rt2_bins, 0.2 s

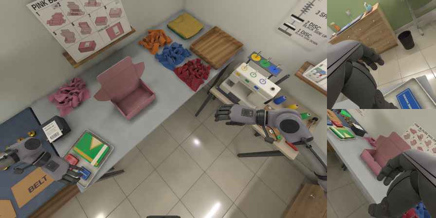R 388 -282 1054, 10 29 -95, 29 90 31, 47, tips 15 16 125, 23 78 125, 5 78 125, -14 78 122, -35 78 109. L 149 460 935, -17 -11 -98, 55 82 -19, 83, tips 15 2 124, 25 -96 125, 5 -96 126, -15 -96 122, -37 -91 108. Base. Head 0 69. Camera 216 0 1654, 36 0 -93, 0 -100 0

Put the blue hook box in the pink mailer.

0 128 128 128 128 128 128 132 128 128 128 128 128 128 128 128 128 128 128 128 128 128 128 124 131 105 137 114 135 35 128 128 128 128 128 128 128 128 128 128 128 128 128 128 128 128 128 128 128 128
